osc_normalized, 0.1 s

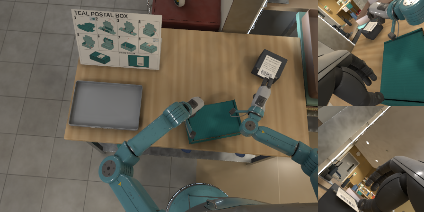R 604 -232 127, 69 -46 -56, 47 -32 83, 29, tips 15 25 124, 21 69 125, 4 69 125. L 493 98 164, 1 0 -100, -66 75 0, 27, tips 15 -26 125, 21 -68 125, 4 -68 125. Base. Camera 183 267 1249, 31 -3 -95, -8 -100 0

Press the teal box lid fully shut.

[0.035, -0.022, -0.074, -0.037, -0.052, -0.001, 0.39, 0.000, 0.000, 0.000, 0.000, 0.000, 0.000, 0.000, 0.000, 0.000, 0.000, 0.000, 0.000, 0.000, 0.000, 0.000, 0.44, 0.000, 0.000, 0.000, 0.000, 0.000, 0.000, 0.000, 0.000, 0.000, 0.000, 0.000, 0.000]
